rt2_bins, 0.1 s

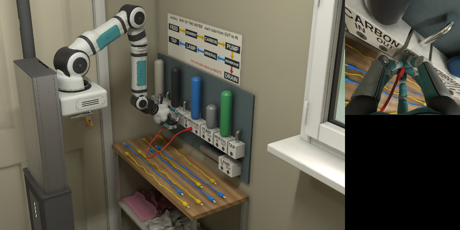R 605 66 1001, 80 -3 -59, -22 -94 -24, 10, tips 0 -12 142, 13 -4 144, 7 10 142, -7 13 143, -14 -5 143. Base. Camera -578 -1834 1956, 48 79 -38, 85 -52 -1

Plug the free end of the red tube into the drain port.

0 129 128 128 128 128 128 228 128 128 128 128 128 128 128 128 128 128 128 128 128 128 128 128 128 128
